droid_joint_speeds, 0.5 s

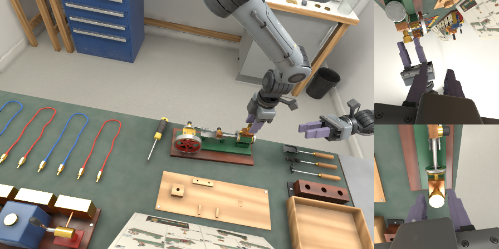R joints 86 1 -129 104 -53 -13 -90, 317 -13 152, 0 0 -100, -99 -17 0, 36. L joints -9 40 -15 96 -56 27 161, 357 146 213, 22 -96 -18, 89 13 44, 30. Torso joints 751. Base. Camera 836 -283 768, -61 5 -79, -9 99 13

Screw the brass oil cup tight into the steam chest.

[0.03, -0.03, -0.05, 0.01, 0.06, 0.02, -1.49, 1.00, 0.00, 0.00, 0.00, -0.01, 0.00, 0.00, 0.00, 0.68, 0.002, 0.000, 0.000, 0.000]
